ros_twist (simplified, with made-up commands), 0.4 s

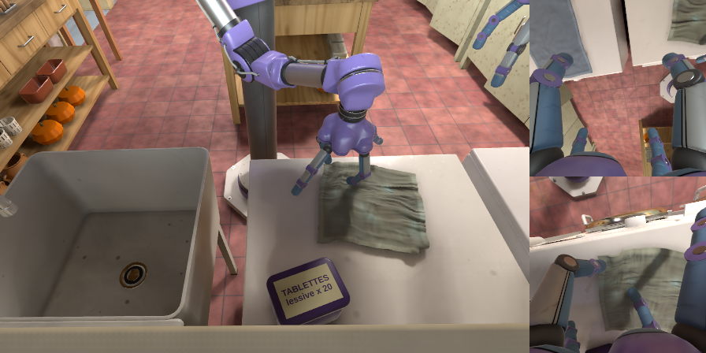R 652 -149 38, 0 0 -100, 100 3 0, 64, tips 0 -41 179, 146 0 158, 0 42 179, -146 0 157. L 789 221 288, 10 10 -99, 2 -99 -10, 195, tips 0 110 179, 110 0 179, 0 -110 179, -110 0 179. Camera 994 -575 643, -55 32 -77, 54 84 -4

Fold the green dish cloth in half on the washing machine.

right_twist: {linear: {x: 0.001, y: 0.000, z: -0.003}, angular: {x: 0.00, y: 0.00, z: 0.00}}
right_gripper: {position: 0.064}
right_thumb: {thumb_x: 0.000, thumb_y: 0.000, thumb_z: 0.000}
right_index: {index_x: 0.000, index_y: 0.000, index_z: 0.000}
right_middle: {middle_x: 0.000, middle_y: 0.000, middle_z: 0.000}
right_ring: {ring_x: 0.000, ring_y: 0.000, ring_z: 0.000}
left_twist: {linear: {x: 0.000, y: 0.000, z: 0.000}, angular: {x: 0.00, y: 0.00, z: 0.00}}
left_gripper: {position: 0.195}
left_thumb: {thumb_x: 0.000, thumb_y: 0.000, thumb_z: 0.000}
left_index: {index_x: 0.000, index_y: 0.000, index_z: 0.000}
left_middle: {middle_x: 0.000, middle_y: 0.000, middle_z: 0.000}
left_ring: {ring_x: 0.000, ring_y: 0.000, ring_z: 0.000}
